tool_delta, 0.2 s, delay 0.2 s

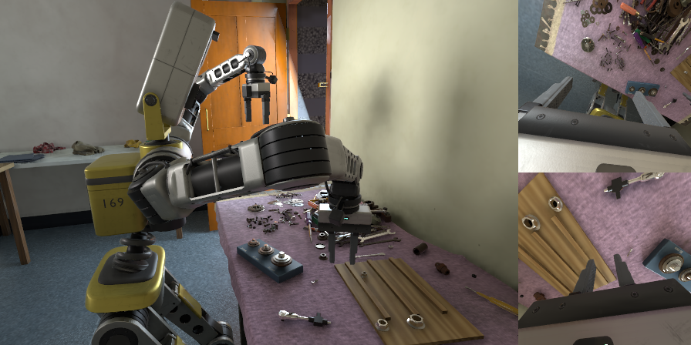R 176 379 657, 0 100 1, -98 -1 20, 33. L -11 100 1111, 0 100 0, 50 0 -87, 110. Base. Camera 472, -1 25 97, 100 4 0

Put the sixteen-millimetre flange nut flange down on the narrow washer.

R554415501501501517500 L500500500 B500500500
